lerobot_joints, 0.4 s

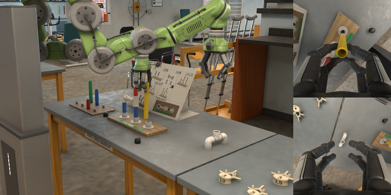R joints 32 17 83 18 107 163 -36, 504 -462 1185, 0 0 -100, -34 94 0, 33, tips 18 -25 146, 18 24 146, -18 24 146, -18 -24 146. L joints -35 -4 82 30 51 -136 114, 466 -71 1062, 2 0 -100, -88 -47 -2, 15, tips 18 16 146, 18 -15 146, -18 -3 146, -18 7 146. Torso joints 836. Base. Camera -622 -1326 1467, 64 72 -26, 75 -66 0
{"right_j1.pos": 31.9, "right_j2.pos": 17.4, "right_j3.pos": 82.7, "right_j4.pos": 17.9, "right_j5.pos": 106.5, "right_j6.pos": 163.2, "right_j7.pos": -35.5, "right_grip.pos": 26, "right_thumb_x.pos": 18.4, "right_thumb_y.pos": -24.5, "right_thumb_z.pos": 146.0, "right_index_x.pos": 18.4, "right_index_y.pos": 24.0, "right_index_z.pos": 146.5, "right_middle_x.pos": -18.4, "right_middle_y.pos": 23.9, "right_middle_z.pos": 146.0, "right_ring_x.pos": -18.4, "right_ring_y.pos": -24.5, "right_ring_z.pos": 146.3, "left_j1.pos": -35.1, "left_j2.pos": -3.7, "left_j3.pos": 81.6, "left_j4.pos": 30.3, "left_j5.pos": 50.8, "left_j6.pos": -136.5, "left_j7.pos": 114.3, "left_grip.pos": 12, "left_thumb_x.pos": 18.1, "left_thumb_y.pos": 15.7, "left_thumb_z.pos": 145.7, "left_index_x.pos": 18.4, "left_index_y.pos": -15.3, "left_index_z.pos": 146.3, "left_middle_x.pos": -18.4, "left_middle_y.pos": -3.4, "left_middle_z.pos": 146.1, "left_ring_x.pos": -18.4, "left_ring_y.pos": 6.7, "left_ring_z.pos": 145.8, "t1.pos": 835.6, "forward.pos": 0.0, "left.pos": 0.0, "turn_left.pos": 0.0}

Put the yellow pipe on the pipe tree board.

{"right_j1.pos": 31.9, "right_j2.pos": 17.5, "right_j3.pos": 82.6, "right_j4.pos": 17.9, "right_j5.pos": 106.6, "right_j6.pos": 163.1, "right_j7.pos": -35.5, "right_grip.pos": 26, "right_thumb_x.pos": 18.4, "right_thumb_y.pos": -24.0, "right_thumb_z.pos": 145.9, "right_index_x.pos": 18.4, "right_index_y.pos": 23.8, "right_index_z.pos": 146.4, "right_middle_x.pos": -18.4, "right_middle_y.pos": 23.4, "right_middle_z.pos": 146.0, "right_ring_x.pos": -18.4, "right_ring_y.pos": -24.6, "right_ring_z.pos": 146.2, "left_j1.pos": -35.3, "left_j2.pos": -3.6, "left_j3.pos": 80.7, "left_j4.pos": 31.1, "left_j5.pos": 49.8, "left_j6.pos": -135.3, "left_j7.pos": 113.5, "left_grip.pos": 0, "left_thumb_x.pos": 18.2, "left_thumb_y.pos": -0.1, "left_thumb_z.pos": 138.4, "left_index_x.pos": 18.4, "left_index_y.pos": 8.8, "left_index_z.pos": 135.3, "left_middle_x.pos": -18.4, "left_middle_y.pos": 20.0, "left_middle_z.pos": 132.0, "left_ring_x.pos": -18.4, "left_ring_y.pos": -16.0, "left_ring_z.pos": 132.9, "t1.pos": 835.6, "forward.pos": -0.2, "left.pos": 0.1, "turn_left.pos": 0.0}
